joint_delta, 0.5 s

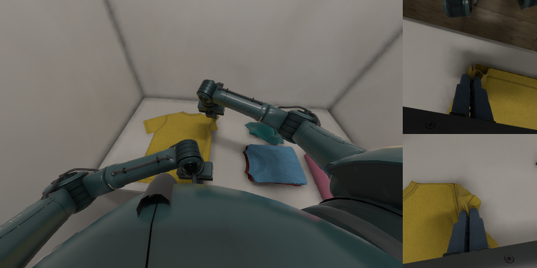R joints 59 28 -64 85 36 -97 78, 569 -202 869, 31 -29 -91, -54 -84 9, 3. L joints 48 10 -81 110 50 -94 71, 292 -60 819, 1 -15 -99, 34 93 -13, 4. Torso joints 399. Base. Head -14 50. Camera 104 -19 1323, 62 -16 -77, -24 -97 0

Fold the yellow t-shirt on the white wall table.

R531439477461490502444498 L501543516526524529481497 B500500500
